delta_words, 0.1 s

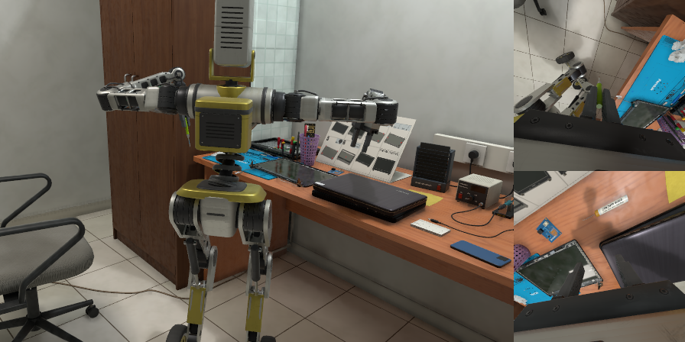R 437 405 1744, -19 98 2, 49 11 -86, 58. L -289 357 1837, 18 98 -3, 64 -9 76, 10. Base. Camera 1320, 1 29 96, 100 -4 0

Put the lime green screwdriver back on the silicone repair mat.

R left 63 up 11 away 15 tipaway 6 ccw 20 tipleft 5 close 7 L right 35 away 3 tipnear 5 ccw 17 tipright 4 close 10 B500500500
